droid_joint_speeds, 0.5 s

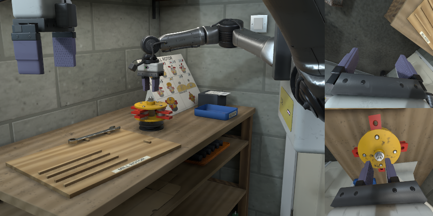R joints 117 59 -123 87 -76 82 130, 548 -447 170, 0 0 -100, 95 -30 0, 32. L joints -32 137 37 91 129 -85 27, 516 347 352, 0 0 -100, 0 -100 0, 94. Torso joints 424. Base. Camera 214 846 404, 21 -95 -23, -98 -21 -1

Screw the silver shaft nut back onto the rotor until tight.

[0.32, 0.16, 0.11, 0.36, 0.05, 0.34, 0.24, 0.66, 0.00, 0.00, 0.00, 0.00, 0.00, 0.00, 0.00, 0.00, 0.000, 0.000, 0.000, 0.000]
